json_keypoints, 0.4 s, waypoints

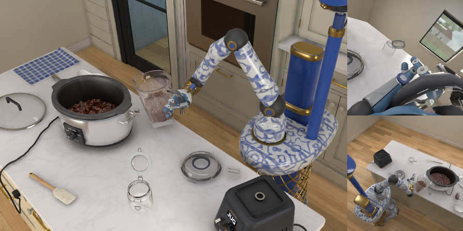R 418 -269 1109, 95 32 4, 31 -95 7, 28, tips 0 28 135, 9 19 155, -15 8 155. Camera 1230 709 2154, -49 -58 -64, -73 68 -6
{"arm": {"points": [303.8, -307.0, 1104.5, 410.1, -246.5, 1107.0, 425.0, -291.6, 1110.4], "thumb": [0.0, 28.0, 134.9], "index": [8.6, 19.3, 155.0], "middle": [-14.6, 7.5, 155.0]}}

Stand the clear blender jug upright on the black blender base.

{"arm": {"points": [316.6, -236.8, 1156.1, 418.4, -169.0, 1155.2, 436.4, -212.1, 1157.1], "thumb": [0.0, 36.0, 127.9], "index": [9.3, 7.0, 154.7], "middle": [-14.9, 7.9, 155.0]}}
